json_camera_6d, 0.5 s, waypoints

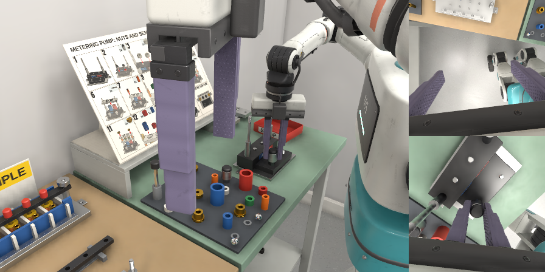R 184 48 959, 0 88 47, 100 4 -8, 25. L 2 20 354, 0 88 47, 31 -45 84, 128. Base. Camera 549, 0 -88 -47
{"right": {"position": [0.184, 0.048, 0.959], "rotation": [0.093, -0.465, 0.880, 0.996, 0.045, -0.081], "gripper": 0.025}, "left": {"position": [0.002, 0.020, 0.354], "rotation": [-0.952, -0.146, 0.270, 0.307, -0.448, 0.840], "gripper": 0.128}, "base": [0.000, 0.000, 0.000]}

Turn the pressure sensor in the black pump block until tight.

{"right": {"position": [0.184, 0.048, 0.959], "rotation": [0.352, -0.436, 0.828, 0.936, 0.166, -0.310], "gripper": 0.040}, "left": {"position": [0.002, 0.020, 0.354], "rotation": [-0.952, -0.146, 0.269, 0.307, -0.447, 0.840], "gripper": 0.128}, "base": [0.000, 0.000, 0.000]}
